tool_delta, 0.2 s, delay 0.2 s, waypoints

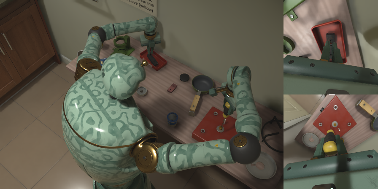R 318 1034 675, 1 100 0, -34 0 94, 28. L 0 1249 1230, -1 100 0, 97 1 23, 7. Base. Camera 1308, -3 81 59, 100 4 0

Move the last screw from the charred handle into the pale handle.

R501500500500500499473 L500500490500501500493 B500500500
